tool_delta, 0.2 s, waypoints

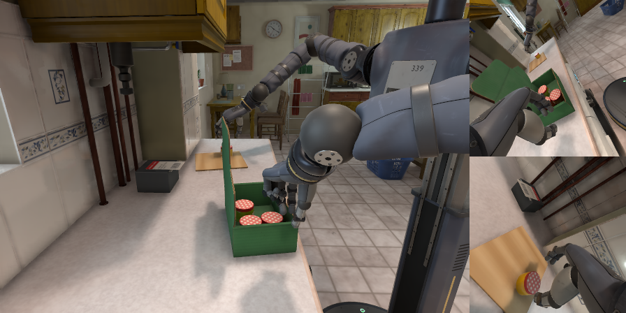R -30 284 1123, -21 95 25, -93 -11 -34, 67, tips 15 6 124, 24 88 126, 6 88 126, -10 40 66, -21 39 60. L 104 263 435, -2 99 10, 20 10 -97, 24, tips 15 -28 124, 24 -66 126, 6 -66 125, -10 -40 67, -22 -39 59. Base. Camera 1305, 0 32 95, 100 1 0

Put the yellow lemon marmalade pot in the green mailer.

R483501527502498506501t500500500i500500500m500500500r500500500l500499500 L499500500500500500501t500500500i500500500m500500500r500500500l500500500 B500500500
